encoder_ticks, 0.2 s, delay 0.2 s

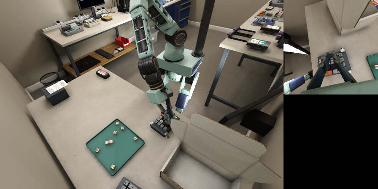R joints 29 40 53 110 -9 32 119, 498 226 67, 7 47 -88, 99 -13 1, 13. Torso joints 323. Base. Camera 888 382 642, -55 -45 -70, -58 81 -7
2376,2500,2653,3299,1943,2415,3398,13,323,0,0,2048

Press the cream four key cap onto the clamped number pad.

2364,2514,2636,3304,1936,2395,3396,7,323,0,0,2048
